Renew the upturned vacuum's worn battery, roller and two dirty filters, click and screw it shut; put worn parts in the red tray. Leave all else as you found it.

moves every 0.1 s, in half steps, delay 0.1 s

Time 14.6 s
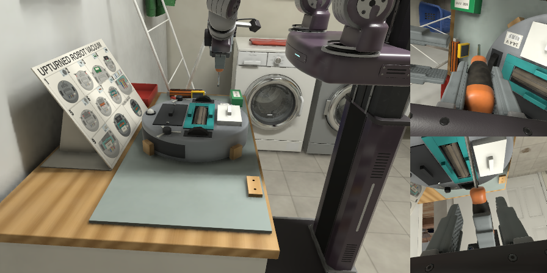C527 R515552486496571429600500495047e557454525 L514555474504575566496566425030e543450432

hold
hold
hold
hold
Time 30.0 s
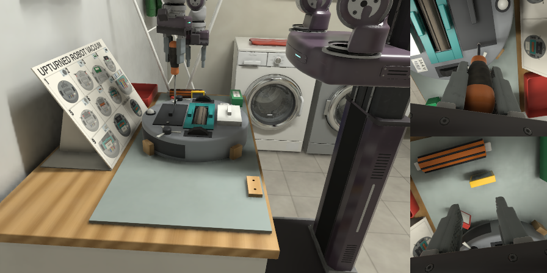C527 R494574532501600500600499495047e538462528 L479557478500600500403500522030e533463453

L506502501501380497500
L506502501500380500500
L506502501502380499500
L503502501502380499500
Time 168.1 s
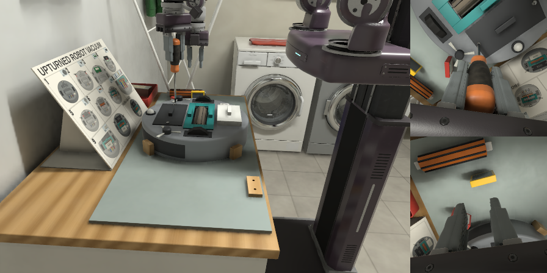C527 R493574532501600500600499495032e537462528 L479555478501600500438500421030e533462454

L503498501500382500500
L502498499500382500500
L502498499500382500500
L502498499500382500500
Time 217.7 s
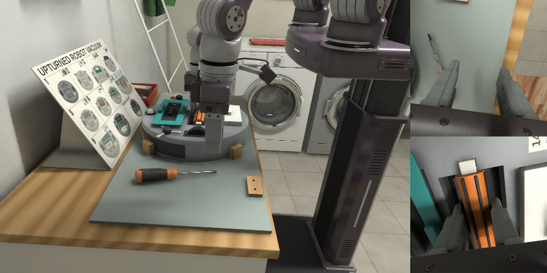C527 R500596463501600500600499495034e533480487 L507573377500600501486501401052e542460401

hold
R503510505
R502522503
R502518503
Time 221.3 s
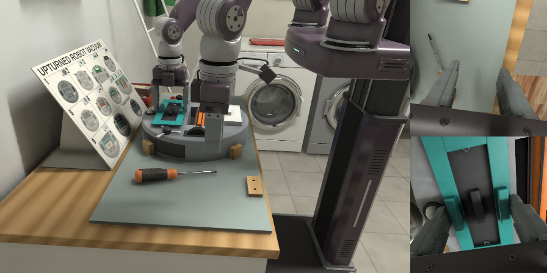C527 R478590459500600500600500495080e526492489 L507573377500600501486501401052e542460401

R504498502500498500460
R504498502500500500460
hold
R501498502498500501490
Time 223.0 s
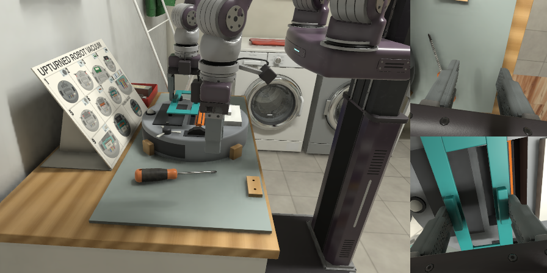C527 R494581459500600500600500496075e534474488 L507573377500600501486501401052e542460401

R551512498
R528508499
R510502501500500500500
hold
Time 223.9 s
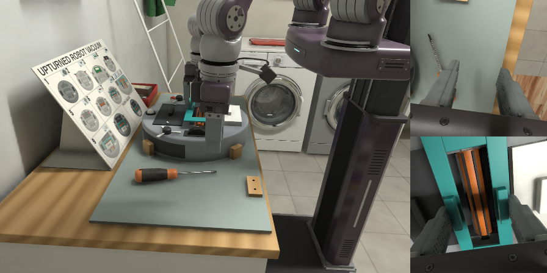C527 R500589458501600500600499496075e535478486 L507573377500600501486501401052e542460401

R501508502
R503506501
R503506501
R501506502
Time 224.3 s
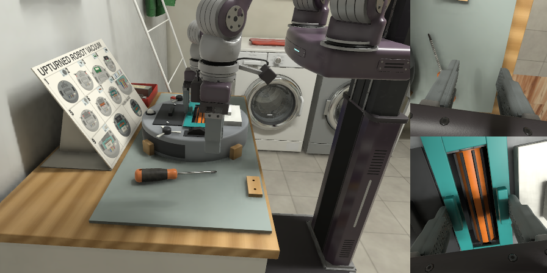C527 R500592458500600500600500496075e535479485 L507573377500600501486501401052e542460401

R501504502
hold
hold
R504508502
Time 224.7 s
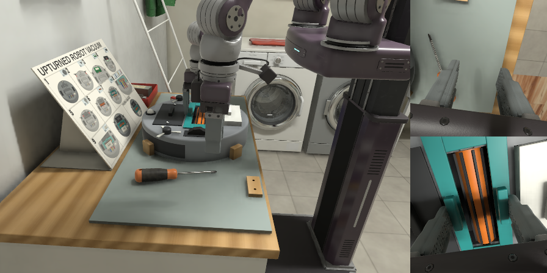C527 R500592458500600500600500496075e535480485 L507573377500600501486501401052e542460401

R504514502
R504518502
R502522503
R504522502
hold
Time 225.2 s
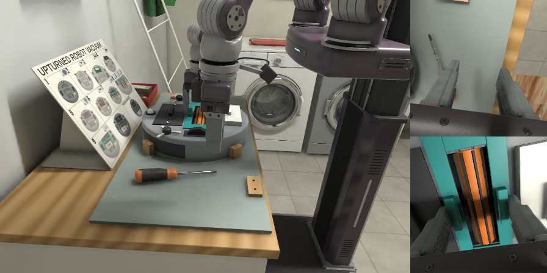C527 R500592458500600500600500496075e534480485 L508573377500600501486501401052e542460401

R503514501
R504506502
R504498502
R504494502
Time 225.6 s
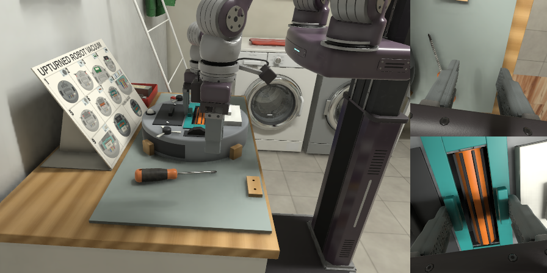C527 R500592458500600500600500496075e535480485 L507573377500600501486501401052e542460401

R503492501
hold
hold
hold
R503494501
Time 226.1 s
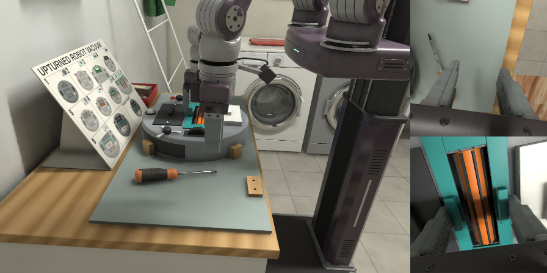C527 R500592458500600500600500496075e535479485 L507573377500600501486501401052e542460401

R503496501498500501510
R503498501498500501505
hold
hold
R502496503
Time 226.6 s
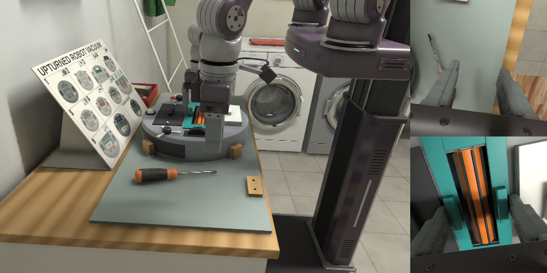C527 R500592458500600500600500496080e535479485 L507573377500600501486501401052e542460401

R500478504
R505458504
R531446508
R562444515
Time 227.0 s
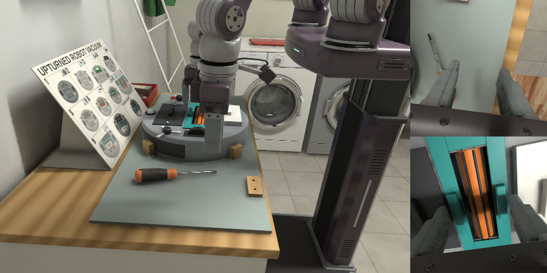C527 R501586458500600499600500496080e538472487 L507573377500600501486501401052e542460401

R581450519502500499500
R587460520502500499460
R576470518502500499460
R557480515501500497460
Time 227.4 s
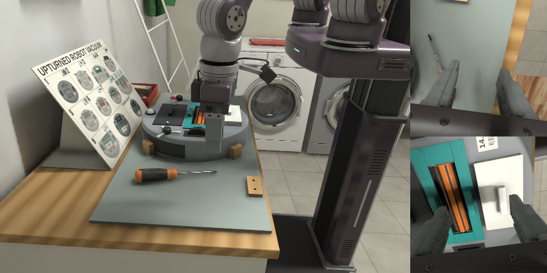C527 R517577462499600500600501495060e548459489 L507573377500600501486501401052e542460401

R533488510501500497488
hold
hold
hold
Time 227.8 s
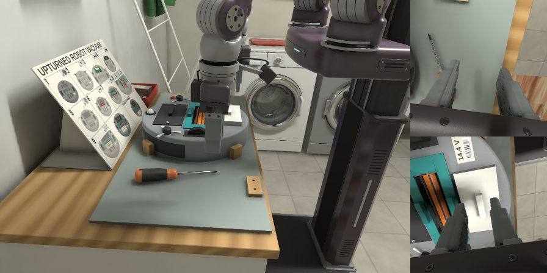C527 R522575464500600500600500495032e550457489 L507573377500600501486501401052e542460401

hold
hold
R502516485
R499534469
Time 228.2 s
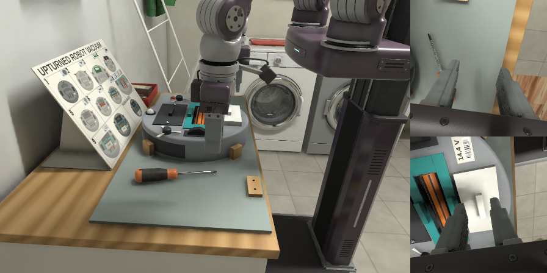C527 R522576463500600500600500495032e549459488 L507573377500600501486501401052e542460401

R499546469
R499548477500500500500
R500546488
R502542499
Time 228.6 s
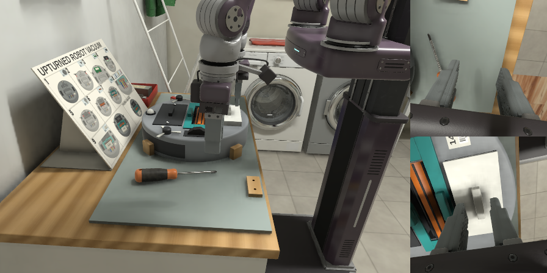C527 R522586457501600501600499495032e546468482 L507573377500600501486501401052e542460401

R504526502
hold
hold
R501498502500500500468
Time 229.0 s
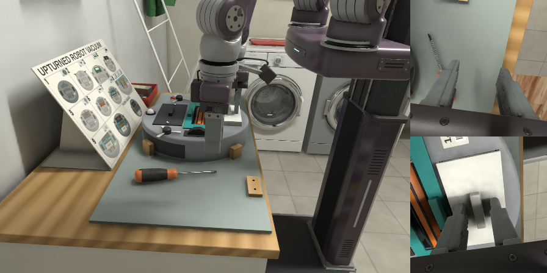C527 R522590457501600500600500495032e545470481 L507573377500600501486501401052e542460401

hold
hold
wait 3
R501488502
R501474502
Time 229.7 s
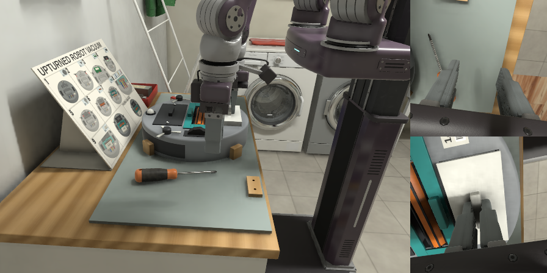C527 R522590457501600501600499495011e546470482 L507573377500600501486501401052e542460401

R494456502
R479444504
R441454507
R404472509
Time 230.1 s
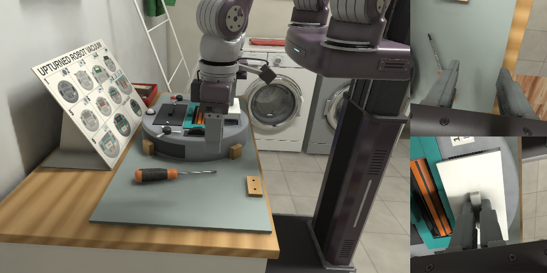C527 R518580457500600500600500495011e545465485 L507573377500600501486501401052e542460401

R383488511
R379496511
R379502511499500503500
R388506510
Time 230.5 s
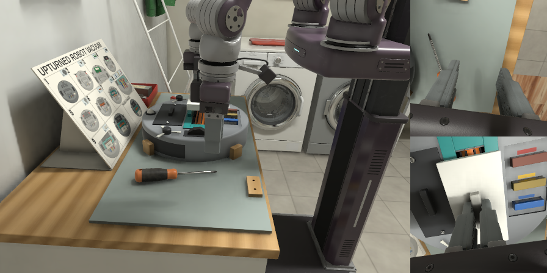C527 R493578459502600501600498495011e533475489 L507573377500600501486501401052e542460401

R419522507
R451538505
R479544504
R496538500
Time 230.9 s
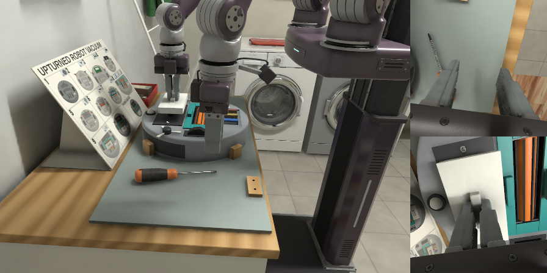C527 R478584459501600501600499495011e527488490 L507573377500600501486501401052e542460401

R503522501
R503506501
hold
hold
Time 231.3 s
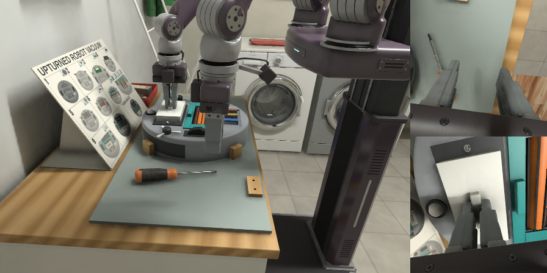C527 R478588459500600501600500495011e526490489 L507573377500600501486501401052e542460401

R504500502500500500521
hold
R501498502
hold
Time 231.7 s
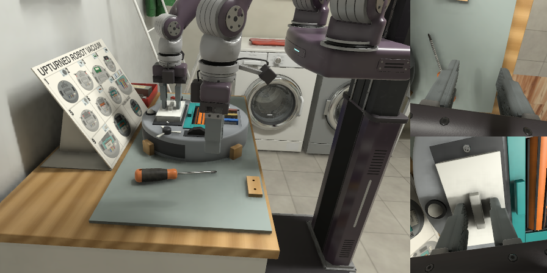C527 R478588459501600501600499495032e526491489 L507573377500600501486501401052e542460401

R507486503498504501500
R515466502498512501500
R535462499500532500500
R562476496502560499500
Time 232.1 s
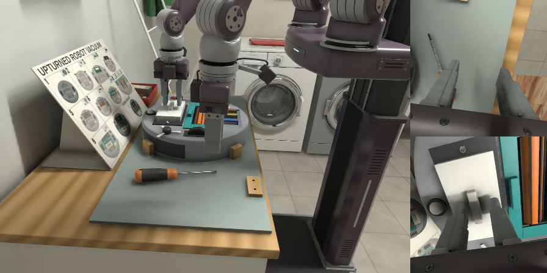C527 R481583459500600500599500484032e528484489 L507573377500600501486501401052e542460401

R579492497502578499500
R585496495500582500500
R586498497499584498495
R584498498499584498500
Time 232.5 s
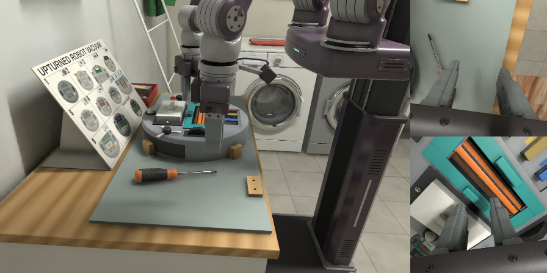C527 R498582458500600500573500431027e536473487 L507573377500600501486501401052e542460401

R583498497501582497500
R585496495501584497500
R582496495502580499500
R576498496500574500500
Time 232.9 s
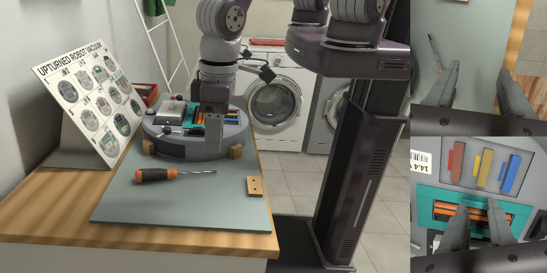C527 R515582458500600501520501402027e545467485 L507573377500600501486501401052e542460401

R556498498499556498500
R527498502499526498500
R508500502
hold
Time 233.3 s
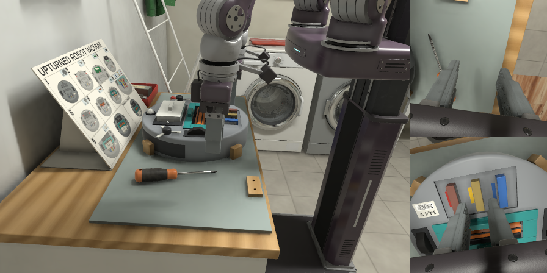C527 R522582457500600500495500400027e548464484 L507573377500600501486501401052e542460401

hold
hold
R504514502
R502530503
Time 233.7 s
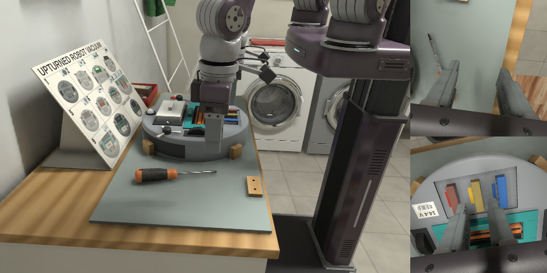C527 R522583457500600500496500400027e548465484 L507573377500600501486501401052e542460401

R501538502
R501538502
R501536502
R501532502
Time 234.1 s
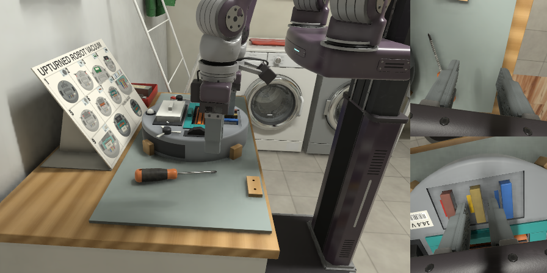C527 R522592457500600500496500400027e545472481 L507573377500600501486501401052e542460401

R501520502
hold
hold
R504498502500500500473
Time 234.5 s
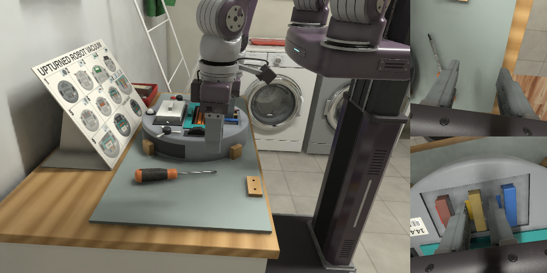C527 R522594457500600500496500400027e544474481 L507573377500600501486501401052e542460401

hold
hold
R501498502
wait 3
R503472501
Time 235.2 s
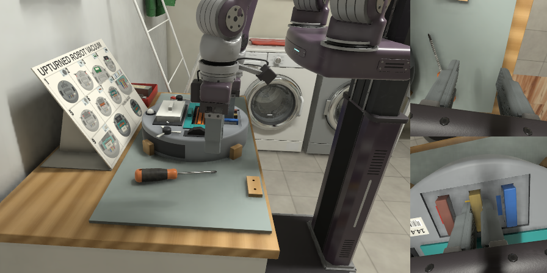C527 R522594457500600500496500400013e544474481 L507573377500600501486501401052e542460401

R501444502
R500424504
R494418513498500501500
R470428543498500504500
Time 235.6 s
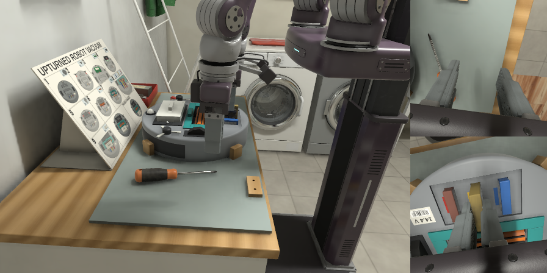C527 R522582458500600500496500400013e548463485 L507573377500600501486501401052e542460401

R446444575498502504500
R430468595499502506500
R425488602500502507500
R424498603500502507500
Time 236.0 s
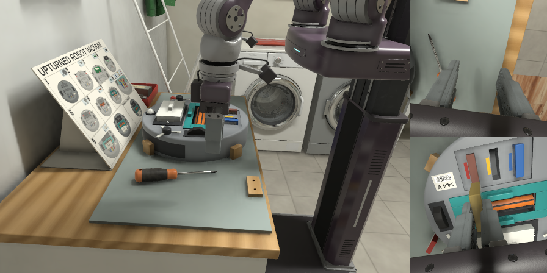C527 R510573473497600497495497400013e543457499 L507573377500600501486501401052e542460401

R422498605501502509500
R423498606502502511500
R423498606502502511500
R423498606502502511500
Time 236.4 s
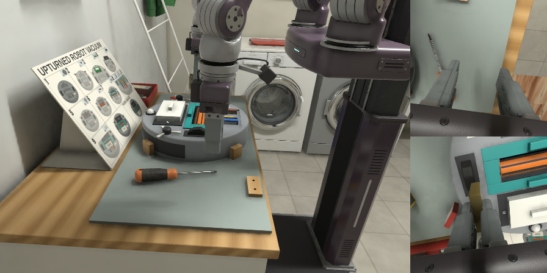C527 R492573494492600497494496400013e536459512 L507573377500600501486501401052e542460401

R421496607504502509500
R420498606504504509500
R418500602503504512500
R411506598504502517500
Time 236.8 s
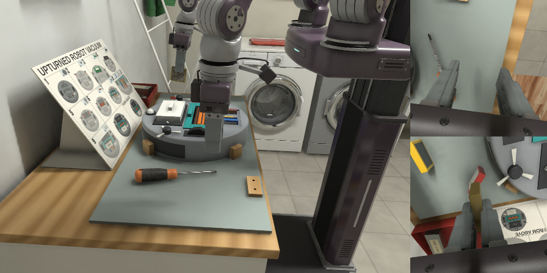C527 R475573515486599498492497400013e529464524 L507573377500600501486501401052e542460401

R402512589505502523500
R393518578507502529500
R387522568507502533500
R383524563507502536500
